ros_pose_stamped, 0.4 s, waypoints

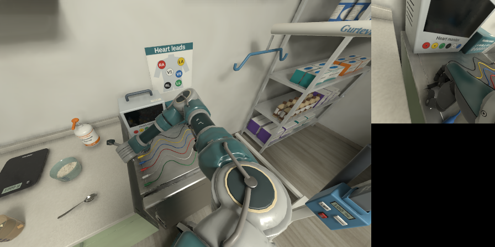R 560 -230 846, 23 8 -97, 33 -94 0, 15, tips 17 26 106, 17 69 107, 6 44 74, -10 40 66, -22 39 59. Base. Head -53 44. Camera 103 -69 1476, 43 -57 -70, -80 -60 0
pose: {position: {x: 0.5604, y: -0.2300, z: 0.8457}, orientation: {x: -0.978, y: -0.167, z: -0.122, w: 0.022}}
gripper: {position: 0.0153}
thumb: {thumb_x: 0.0173, thumb_y: 0.0258, thumb_z: 0.1060}
index: {index_x: 0.0171, index_y: 0.0686, index_z: 0.1074}
middle: {middle_x: 0.0061, middle_y: 0.0436, middle_z: 0.0739}
ring: {ring_x: -0.0100, ring_y: 0.0401, ring_z: 0.0659}
little: {little_x: -0.0218, little_y: 0.0390, little_z: 0.0593}
base: {forward: 0.0000, left: 0.0000, turn_left: 0.000}
head: {pan: -0.924, tilt: 0.772}

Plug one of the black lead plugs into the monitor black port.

pose: {position: {x: 0.5606, y: -0.2299, z: 0.8456}, orientation: {x: -0.978, y: -0.167, z: -0.121, w: 0.022}}
gripper: {position: 0.0066}
thumb: {thumb_x: 0.0173, thumb_y: 0.0308, thumb_z: 0.1060}
index: {index_x: 0.0174, index_y: 0.0604, index_z: 0.1076}
middle: {middle_x: 0.0061, middle_y: 0.0438, middle_z: 0.0746}
ring: {ring_x: -0.0100, ring_y: 0.0401, ring_z: 0.0656}
little: {little_x: -0.0216, little_y: 0.0390, little_z: 0.0593}
base: {forward: -0.0002, left: 0.0001, turn_left: 0.000}
